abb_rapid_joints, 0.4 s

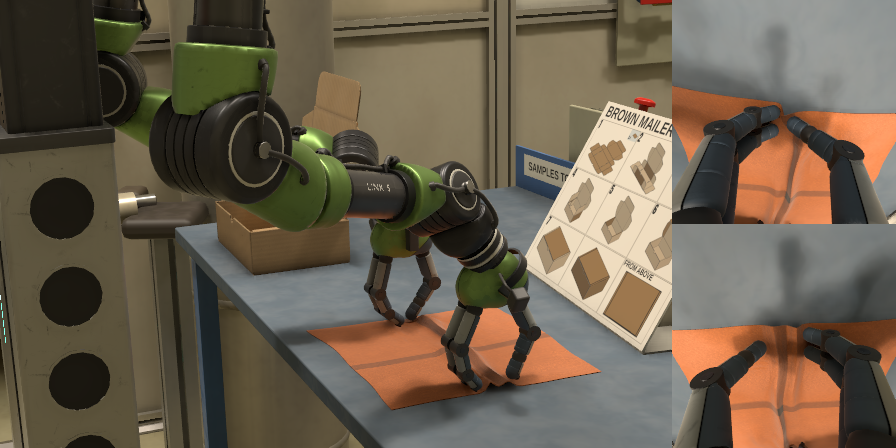R joints -26 -17 94 -25 -42 -141, 375 -114 18, 0 0 -100, -100 1 0, 41, tips 0 -28 146, 12 29 147, -12 30 147. L joints -20 -19 95 -19 -39 -151, 375 140 16, 0 0 -100, 100 -2 0, 8, tips 0 12 143, 12 -13 145, -12 -13 145. Torso joints 784. Base. Camera -264 -1239 536, 35 90 -25, 93 -37 -4
T_ROB_R: MoveAbsJ [-25.5,-17.4,94.1,-24.5,-42.4,-140.7], vmax, fine, tool0;
T_ROB_R: g_MoveTo 40.5;
T_ROB_R: Set_thumb [0.0,-28.4,146.2];
T_ROB_R: Set_index [11.5,28.9,147.0];
T_ROB_R: Set_middle [-11.5,29.5,147.2];
T_ROB_L: MoveAbsJ [-19.6,-18.8,94.8,-19.2,-39.0,-150.5], vmax, fine, tool0;
T_ROB_L: g_MoveTo 7.5;
T_ROB_L: Set_thumb [0.0,11.8,143.4];
T_ROB_L: Set_index [11.5,-13.0,145.2];
T_ROB_L: Set_middle [-11.5,-12.7,145.4];
Set_torso [783.8];
Set_base [0.0,0.0,0.0];

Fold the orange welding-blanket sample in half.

T_ROB_R: MoveAbsJ [-25.4,-17.6,93.4,-25.1,-41.6,-140.1], vmax, fine, tool0;
T_ROB_R: g_MoveTo 37.7;
T_ROB_R: Set_thumb [0.0,-25.8,146.0];
T_ROB_R: Set_index [11.5,29.2,149.0];
T_ROB_R: Set_middle [-11.5,29.0,148.2];
T_ROB_L: MoveAbsJ [-19.7,-18.7,94.3,-19.3,-38.8,-150.3], vmax, fine, tool0;
T_ROB_L: g_MoveTo 12.1;
T_ROB_L: Set_thumb [0.0,14.8,145.3];
T_ROB_L: Set_index [11.5,-14.9,146.5];
T_ROB_L: Set_middle [-11.5,-14.6,146.6];
Set_base [-0.1,0.0,0.0];
